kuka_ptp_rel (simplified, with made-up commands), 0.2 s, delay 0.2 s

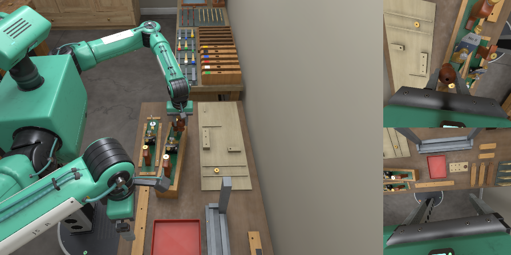R joints 14 118 9 118 125 -96 29, 376 -439 522, 0 0 -100, 0 -100 0, 110. L joints 91 30 -96 107 88 -84 -19, 531 78 244, 0 0 -100, -99 11 0, 38. Torso joints 691. Base. Camera 497 -705 1116, 7 65 -76, 99 -12 -1

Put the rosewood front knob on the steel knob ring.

R: PTP_REL {A1 0.10, A2 -0.26, A3 -0.30, A4 0.19, A5 -0.29, A6 0.12, A7 0.05}
L: PTP_REL {A1 -0.08, A2 7.62, A3 -0.58, A4 7.16, A5 -1.08, A6 0.08, A7 -0.41}
L: GRIP(32.3)
SET_torso({t1 2.3})
